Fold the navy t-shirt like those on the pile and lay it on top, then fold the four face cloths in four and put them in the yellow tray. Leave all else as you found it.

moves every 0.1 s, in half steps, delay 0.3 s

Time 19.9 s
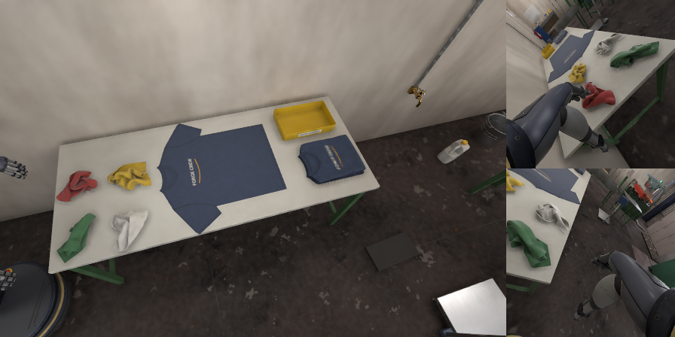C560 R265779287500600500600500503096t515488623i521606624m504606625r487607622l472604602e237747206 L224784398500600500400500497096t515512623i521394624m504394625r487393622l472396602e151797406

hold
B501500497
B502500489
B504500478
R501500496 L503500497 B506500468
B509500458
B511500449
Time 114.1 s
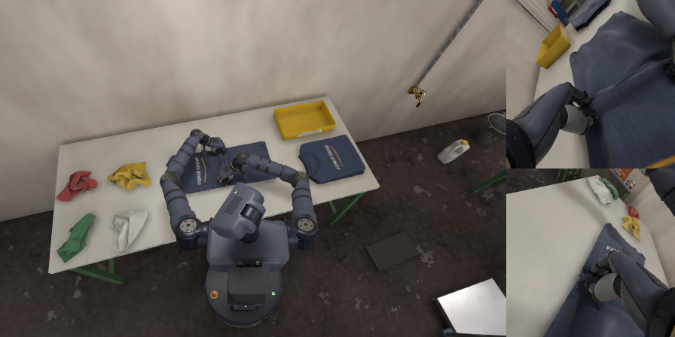C560 R474836424499600500404499472001t516543621i521560624m504560624r487558622l472558610e569787402 L461836472501600501404501472004t517459622i522441625m504440624r487443622l473443610e412781394

R501504503 L497502501
R502496501t503526486r500498500 L497494501
R502482501i500483493m500492497 L497482501t503473487i498518493m500508497r501503500
R502468501 L500468500l500501500
R500458500i499482493r500498499 L500458500
R501456498 L500454500t502472486i497519493m500509497
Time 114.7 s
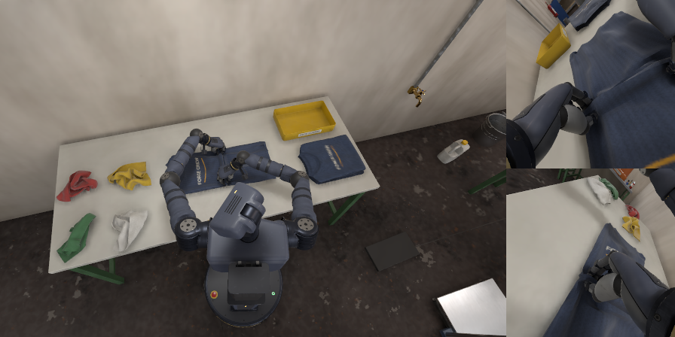C560 R474836424500600500404500472001t516543622i520560625m504559624r488557622l472557610e569786403 L461835472500600500404500472004t517459622i522441625m505441624r487443622l473443610e412781394

R501456498 L500454500r500503499l500501500
R502454501t504527486 L500456500i498520492
R502454501 L500454500t503471485i500521492m500509496r500503499l500502500
R500456500m501492497l500499500 L500454500m500509496
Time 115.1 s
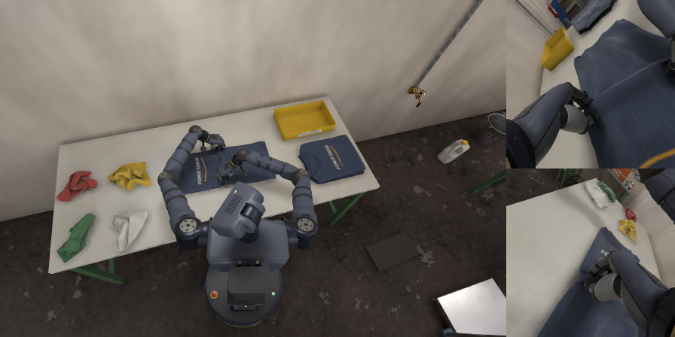C560 R475828424500600500404500472001t516543622i520560625m504559624r488556622l472557610e570783404 L460827472500600500404500472003t517459622i522440625m504441625r488444623l473444610e410777395

R500454500 L500454500
R501456498e501470509 L499454502t503470485m501510496r500503499
R500456500r500498500 L500456500e499474508
R500456500 L500454500e498472506
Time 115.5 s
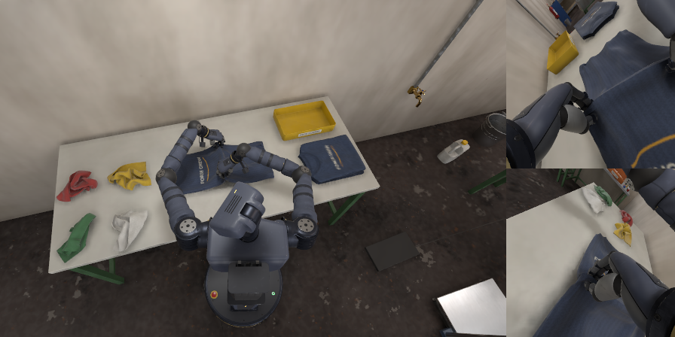C560 R475818424500600500404500472001t516544622i520560625m504559624r488556622l472557610e570778405 L460817472500600500404500472003t517460623i522441626m504442625r487445622l472446610e409773395

R501454498 L500454500t502469484i497521491l500501500e502476507
R501454498 L500456500e503478508
R500454500 L502456501499500502500r501503499
R500456500 L500456500
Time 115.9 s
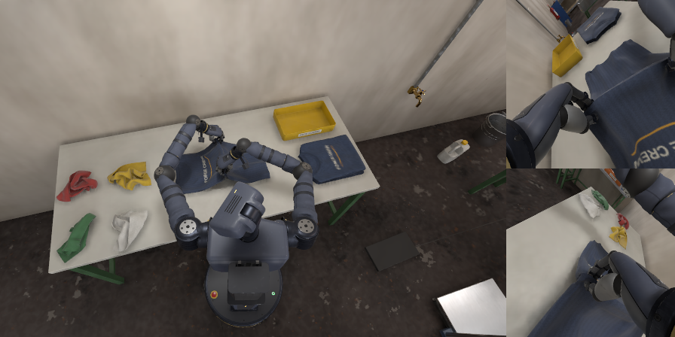C560 R475808424500600500404500472001t516543622i520560625m505559625r487556622l472556610e570772407 L460807472500600500404500472003t517460623i523441626m504442625r487446622l472446610e408768396

R501456498 L500454500
R500454500 L500454500
R500458500 L500458500
R501464498 L500464500
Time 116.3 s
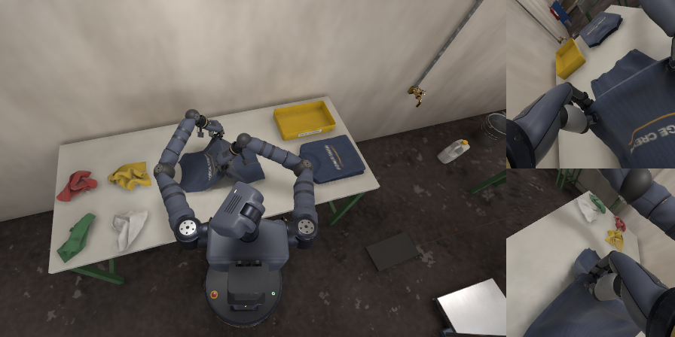C560 R475798424500600500404500472001t516543622i520560625m505559625r487555622l472556610e570767408 L460797473499600500404499472003t517460623i522441626m504442625r487446622l472447610e409763397

R501472498 L502470501
R500480500 L500480500
R500490500 L500490500
hold
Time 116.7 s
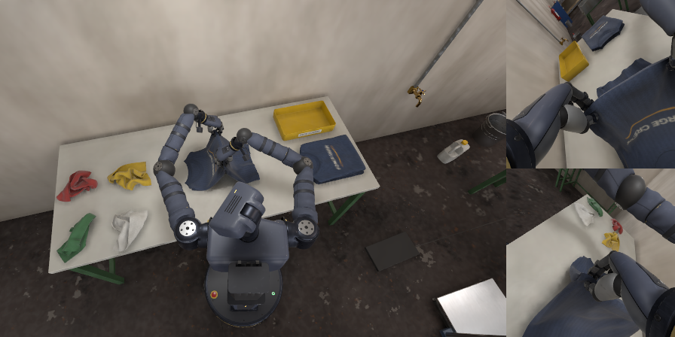C560 R475789424500600500404500472001t516543622i520560625m505559625r487555622l472556610e569762409 L460788473499600500404499472003t517460623i522441626m504443625r488446622l472447610e410759398

hold
hold
hold
hold
hold
